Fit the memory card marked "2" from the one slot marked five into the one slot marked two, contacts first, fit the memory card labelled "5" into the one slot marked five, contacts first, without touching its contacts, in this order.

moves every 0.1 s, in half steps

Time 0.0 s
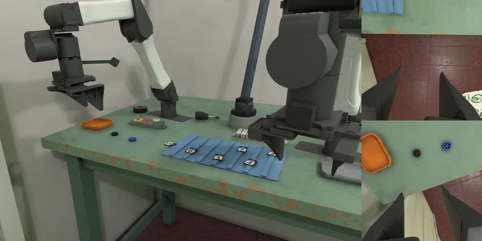C518 R434548434502600501577499436075 L549550341500600502577501437075

L500500500500500500463
L505500517499508498500
L513502544499522498500
L521502573499534496500
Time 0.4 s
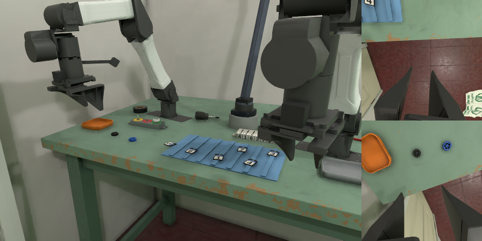C518 R434548434502600501577499436075 L550550346502600502571500430038

L524500591499542496500
L527498598498544494500
L529500600500546494500
L532500601500546494500
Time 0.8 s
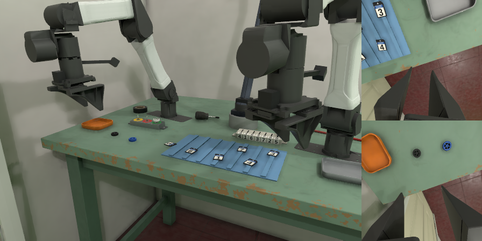C518 R434548434502600501577499436075 L555550367506600501546498411038

L535500598500546494500
L532500597500544494500
L529502600500546494500
L528504602500546494500
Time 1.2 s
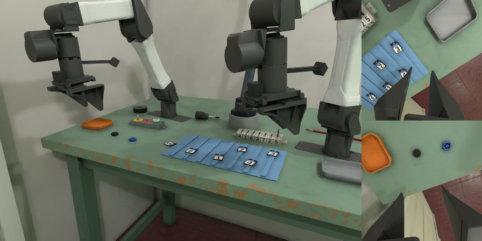C518 R434548434502600501577499436075 L561550387510600500517498402038

L530504604500546494500
L532502601500544494500
L533500599500546492500
L532500597500546492500
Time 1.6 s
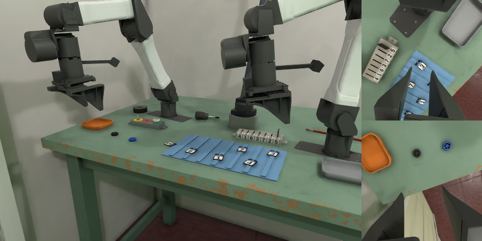C518 R434548434502600501577499436075 L565551407513599497486499401038

L531500599500544492500
L530504597500542494500
L529510592500542494500
L522524567501532496500
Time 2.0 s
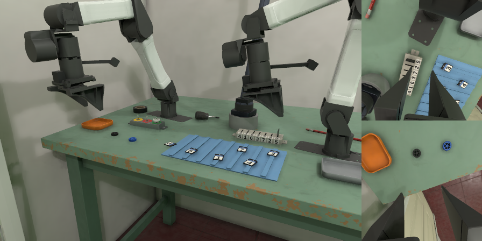C518 R434548434502600501577499436075 L570552426515599493458500409038

L514538535499516496500
L509534510
L504520501499502498500
hold
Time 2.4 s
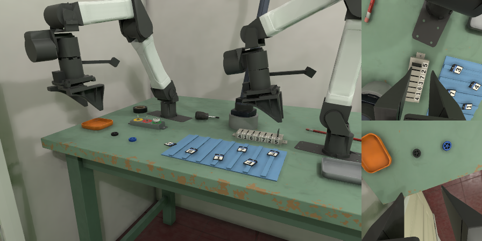C518 R434548434502600501577499436075 L571557428515599492454500411038

hold
L503504503
L504512505
L505520509502500499500
L503526512502502501500
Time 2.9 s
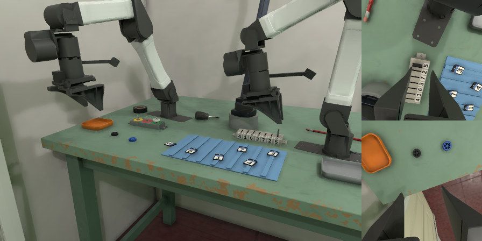C518 R434548434502600501577499436075 L572559429515599493454500411038

L504530513503502503500
L505534509
L504536505
L501530504
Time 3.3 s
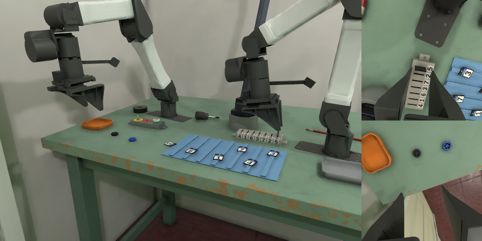C518 R434548434502600501577499436075 L572565431513599494453501412038

L501524502
L502514501
hold
hold
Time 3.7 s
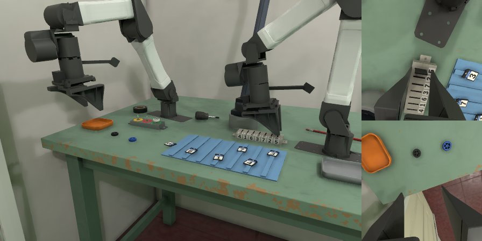C518 R434548434502600501577499436075 L572568431513599494453501412038

L503500503499500498492
L504498505499500498480
hold
hold
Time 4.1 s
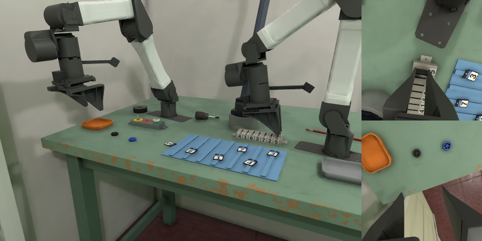C518 R434548434502600501577499436075 L572568431514599493453500412023

L501498502
hold
L501498504502502499490
hold
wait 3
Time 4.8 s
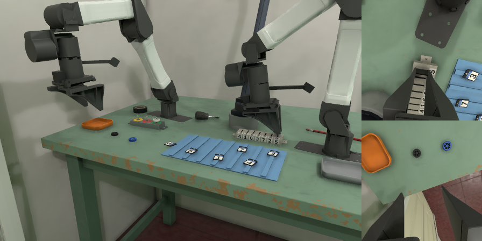C518 R434548434502600501577499436075 L572568431514599493452501412023

L501488502
L498478501502498499500
L500470500
L499468498502500499500
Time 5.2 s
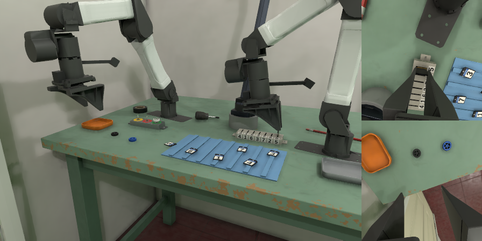C518 R434548434502600501577499436075 L572564431514599493453501412023

L495474504
L488484510
L481492514
L477498515
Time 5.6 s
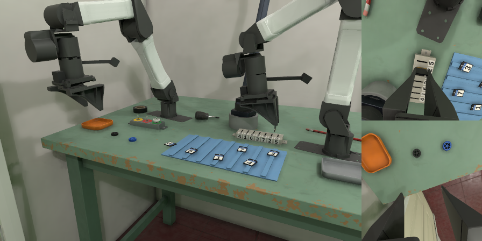C518 R434548434502600501577499436075 L569561432513599494452501412023

L484506511
L495512506
L501510502
hold
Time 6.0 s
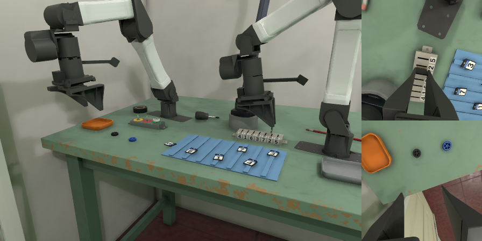C518 R434548434502600501577499436075 L568563433513599494453501412023

hold
L505508503499500498500
L507512504
L505514503
L502514501
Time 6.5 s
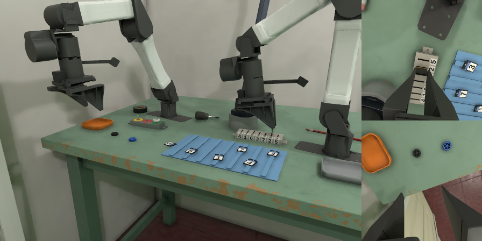C518 R434548434502600501577499436075 L569564433514599493453501412023

L502516501
L505514503
hold
L504508499
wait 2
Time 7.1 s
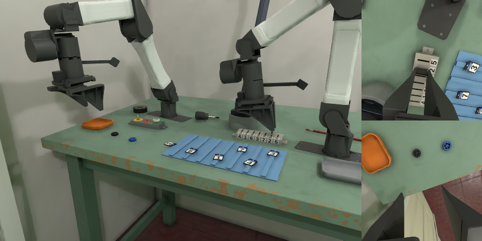C518 R434548434502600501577499436075 L568566433513599494453500412023

L503512497
L498518494499498498500
L501524498
L502522501
